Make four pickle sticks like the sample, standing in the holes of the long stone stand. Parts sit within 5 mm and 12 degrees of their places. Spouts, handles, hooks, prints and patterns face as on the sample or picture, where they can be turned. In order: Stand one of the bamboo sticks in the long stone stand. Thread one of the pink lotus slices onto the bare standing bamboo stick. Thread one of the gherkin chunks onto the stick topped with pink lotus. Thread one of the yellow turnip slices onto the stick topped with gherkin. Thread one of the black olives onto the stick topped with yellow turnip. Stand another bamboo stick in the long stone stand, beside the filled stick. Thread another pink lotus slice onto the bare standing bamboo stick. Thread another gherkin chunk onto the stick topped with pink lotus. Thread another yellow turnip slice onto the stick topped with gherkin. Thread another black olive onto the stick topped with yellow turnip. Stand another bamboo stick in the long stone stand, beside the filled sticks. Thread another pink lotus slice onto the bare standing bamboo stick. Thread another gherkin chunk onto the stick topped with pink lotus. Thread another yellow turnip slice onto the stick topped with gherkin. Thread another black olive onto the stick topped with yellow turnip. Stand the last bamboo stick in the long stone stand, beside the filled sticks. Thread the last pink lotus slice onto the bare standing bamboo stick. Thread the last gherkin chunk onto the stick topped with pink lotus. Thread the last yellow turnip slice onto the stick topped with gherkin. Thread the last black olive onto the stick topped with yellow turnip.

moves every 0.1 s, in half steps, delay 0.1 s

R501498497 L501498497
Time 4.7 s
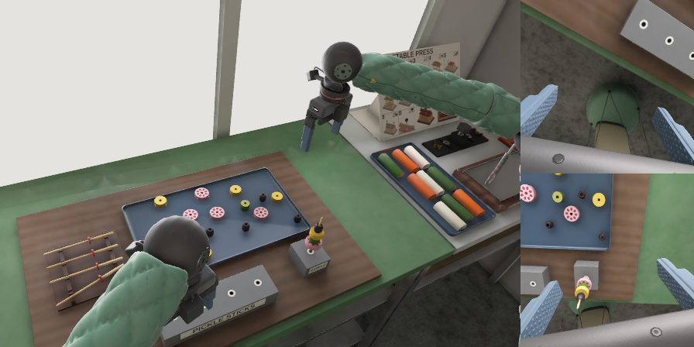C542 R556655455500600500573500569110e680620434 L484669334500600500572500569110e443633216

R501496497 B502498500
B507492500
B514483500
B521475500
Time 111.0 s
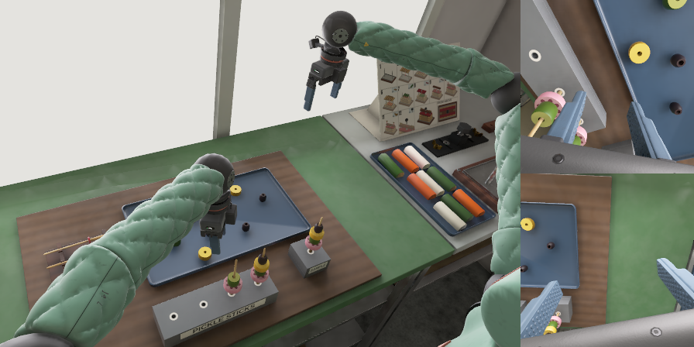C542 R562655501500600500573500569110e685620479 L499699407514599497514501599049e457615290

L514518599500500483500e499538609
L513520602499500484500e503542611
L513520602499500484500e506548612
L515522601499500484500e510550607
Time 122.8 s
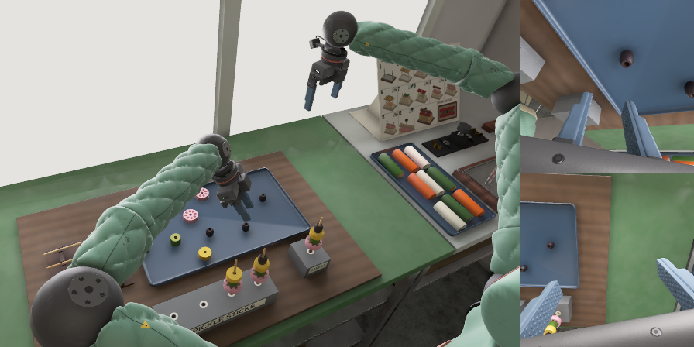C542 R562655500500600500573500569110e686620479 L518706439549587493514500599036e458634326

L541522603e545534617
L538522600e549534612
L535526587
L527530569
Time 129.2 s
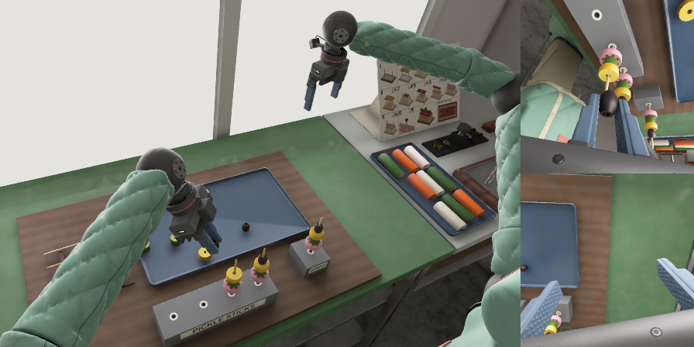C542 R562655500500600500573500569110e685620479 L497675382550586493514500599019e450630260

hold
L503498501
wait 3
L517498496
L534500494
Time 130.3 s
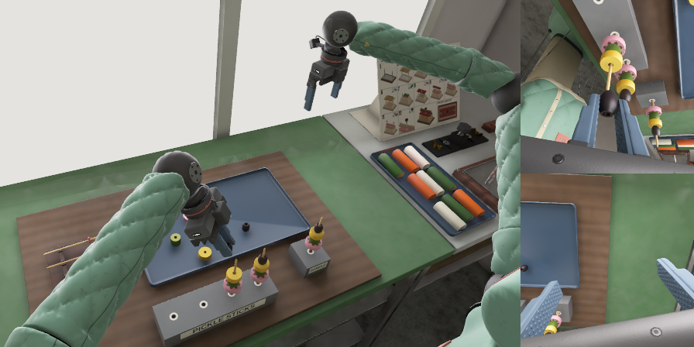C542 R562655500500600500573500569110e686620479 L506676381550587493514500599019e450628261

L517512496
L508518497
L502520496
L501522497
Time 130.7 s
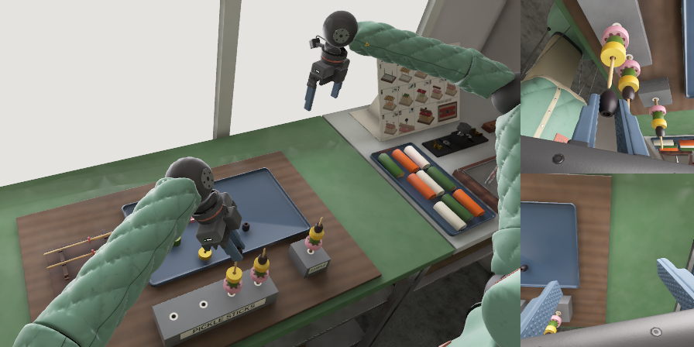C542 R562655500500600500573500569110e685620479 L510679380550586493514500599019e450629262

L501526497
L501534497
L501544497e493516514
L501550497
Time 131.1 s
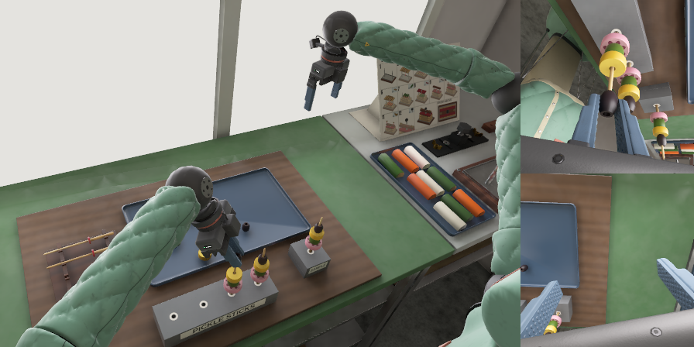C542 R562655500500600500573500569110e685620479 L510685380550586493514500599019e449631262

L501546497
L501534497
L501518497
hold
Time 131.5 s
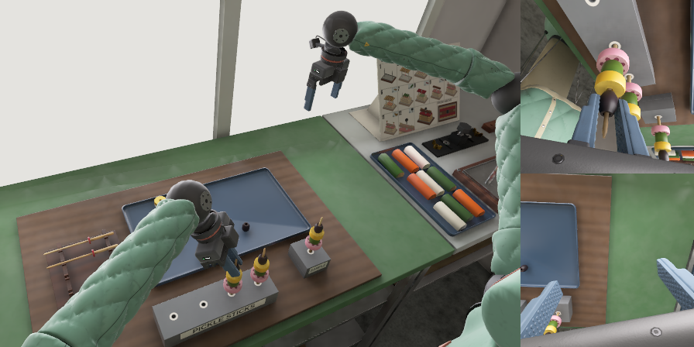C542 R562655500500600500573500569110e685620479 L510694380550586493514500599019e448634262

hold
hold
L502500499500500500517
L502498499
hold
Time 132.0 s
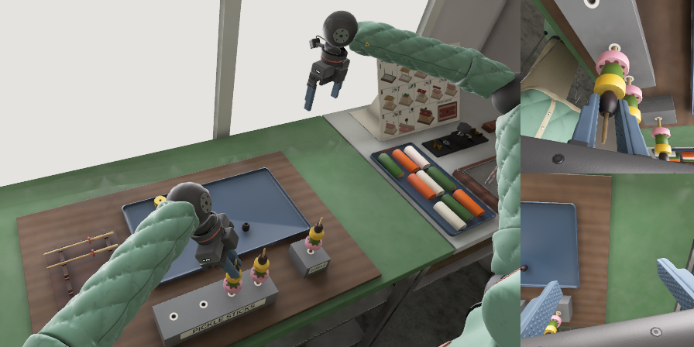C542 R562655500500600500573500569110e685620479 L510694380550586493514500599019e448635262

hold
hold
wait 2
L486490500
L467484501
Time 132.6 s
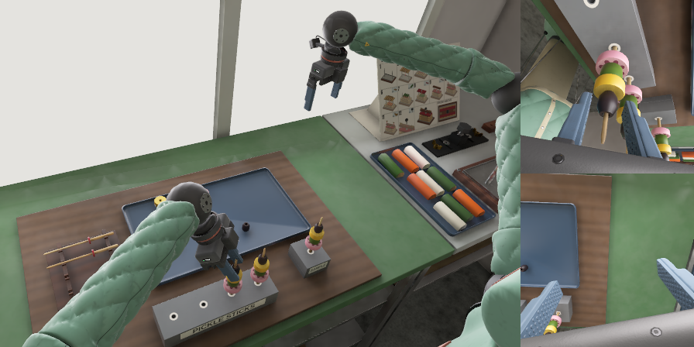C542 R562655500500600500573500569110e685620479 L510694380550586493514500599036e448635262

L445476504501502502500e499500503
L431474508504506502497e499502506
L430482511511516502500e496510508
L439498510517526503500e492520510
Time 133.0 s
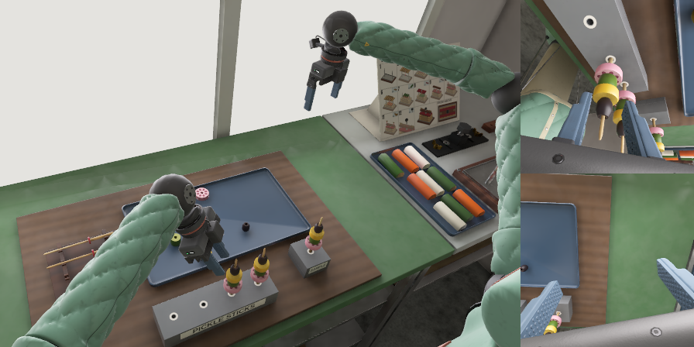C542 R562655500500600500573500569110e685620479 L498690382549587494517498599036e448635261

L448506509521532505500e491522511
L452510508522534504497e491524511
L455510509523532506500
L458512509522532504497
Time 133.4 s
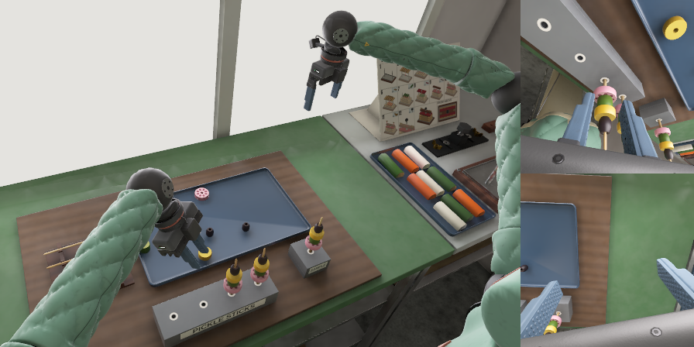C542 R562655500500600500573500569110e686620479 L488691384546589495536486592030e447638261

L458508509522532504500
L458510509521532505497
L456510510522534507500
L458510509522534504497
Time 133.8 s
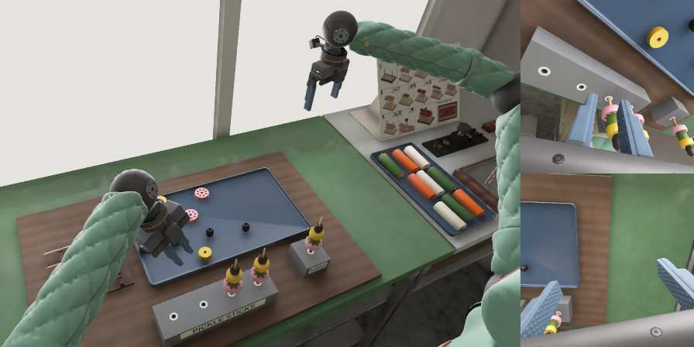C542 R562655500500600500573500569110e686620479 L479694386543590499556474579024e445643260

L458510509522532504500e494520509
L458510509522532504497e495516511
L456510510522532504500
L456510510522532504500
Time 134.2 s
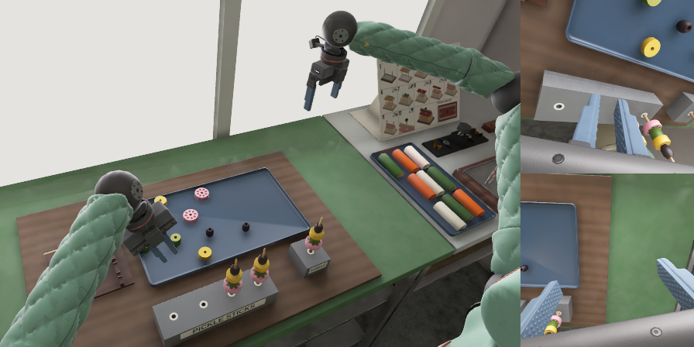C542 R562655500500600500573500569110e686620479 L470696389541591503573465558018e444647260

L458510509521532505500
L458510509522532507500
L459508511523532506500
L459510511522532504500
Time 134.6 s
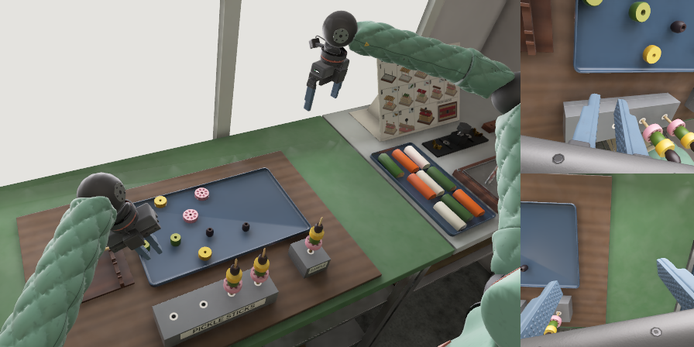C542 R562655500500600500573500569110e686620479 L459699392539592509587460531018e443653259

L459508511522534504500e495516518
L458510509522534504500
L459508511522532504500
L458510509521532505500
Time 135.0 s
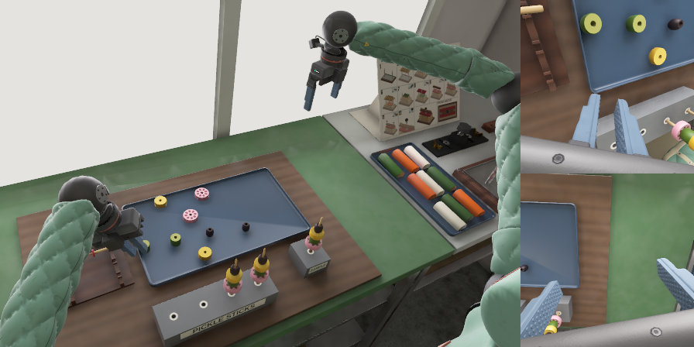C542 R562655500500600500573500569110e686620479 L450702394539591514592460503018e443656260

L459508511521532505500
L459508511522532504500
L459510511522532504500
L458508509523534506500
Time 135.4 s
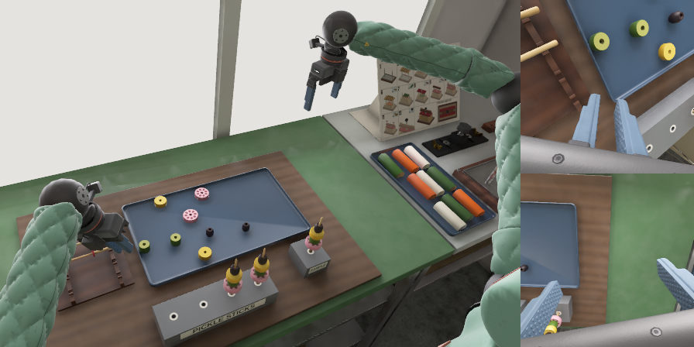C542 R562655500500600500573500569110e686620479 L443704396540590518591463479018e442660261

L461508510523534506500e495518525
L461508510522532504500
L461510510522532504500
L461510510521532505500
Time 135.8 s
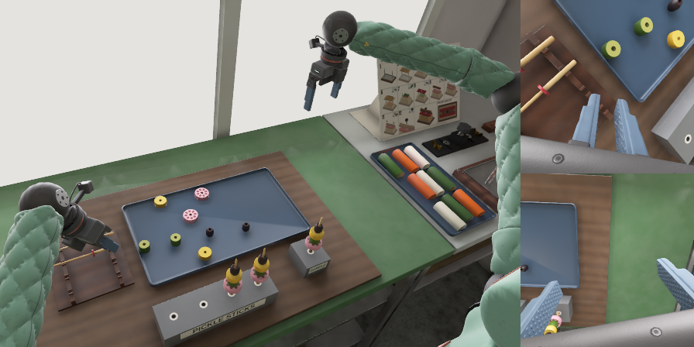C542 R562655500500600500573500569110e686620479 L434706399543588523584472453018e441664263

L459508511521532505500
L461508510522532504500
L461510510522532504500
L460512508522532504500e497520538
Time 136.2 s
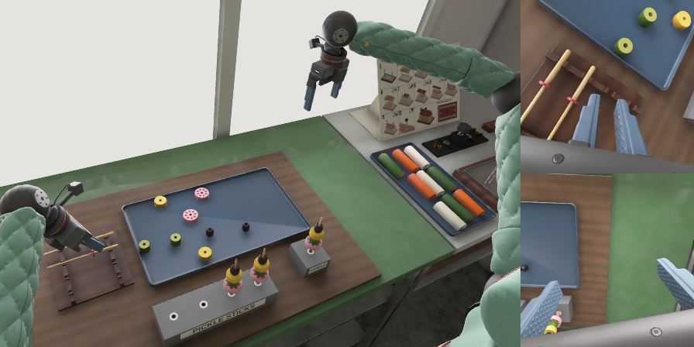C542 R562655500500600500573500569110e686620479 L424709401546585526569484429018e440670267

L461520510521532505500
L464528507521528505500
L477532506515520504500
L487532502508512502500
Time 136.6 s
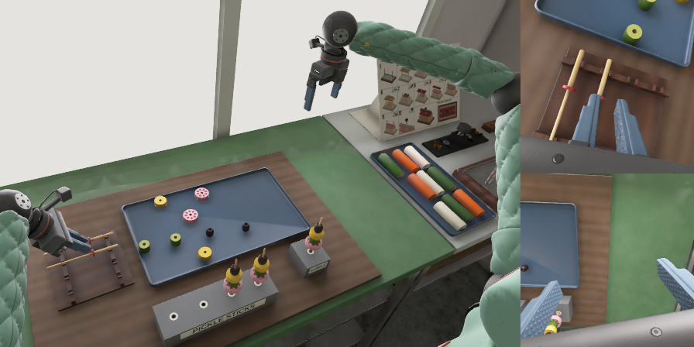C542 R562655500500600500573500569110e686620479 L417713403549582528554496416018e440673271

L498520501
L502512499
hold
hold
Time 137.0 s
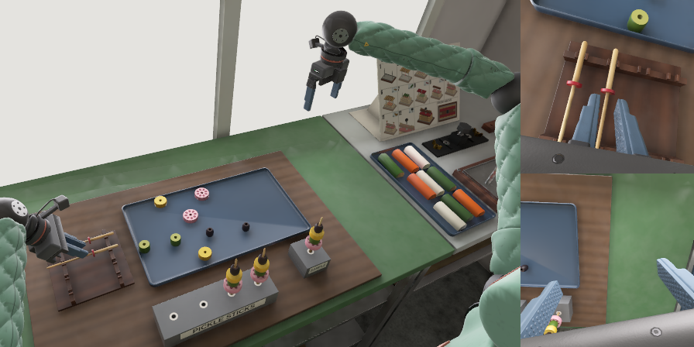C542 R562655500500600500573500569110e686620479 L415719403550582528549500413018e440676272

hold
hold
L502510499
L502524499500500500494e499512520
L502530499e498514518
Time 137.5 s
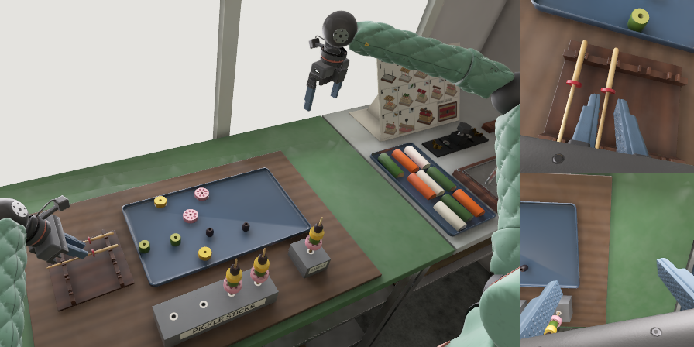C542 R562655500500600500573500569110e686620479 L415720403550582528549500413018e440676272

L502522499500500500495e499512520
L502514499500500500496
L502502499501500502497
hold
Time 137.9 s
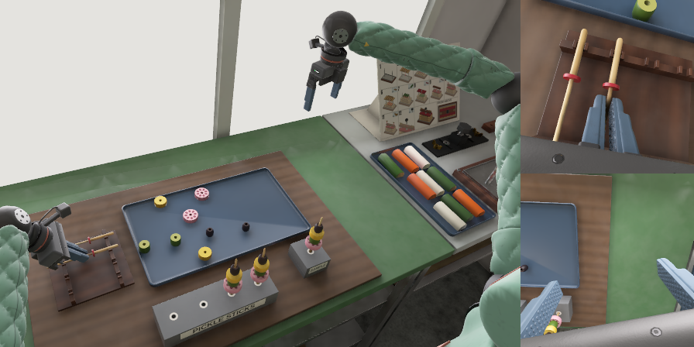C542 R562655500500600500573500569110e686620479 L415725403551582528549499413006e440678272

L503498498500500500497
hold
hold
L503498501500500500504
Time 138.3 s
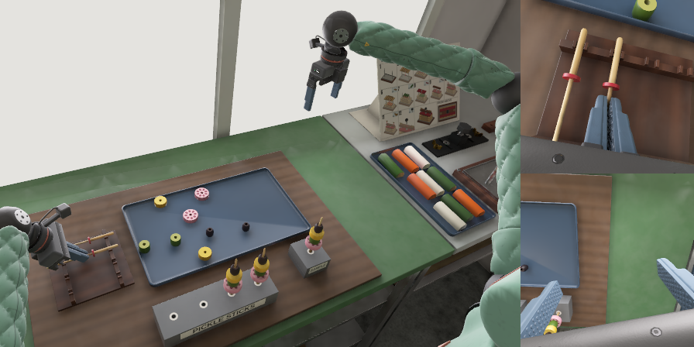C542 R562655500500600500573500569110e686620479 L415725403550582528549500413003e440678272

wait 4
L502480499
L503460498498500501500
L508438494496496501500
L518428490490490500500e501468509
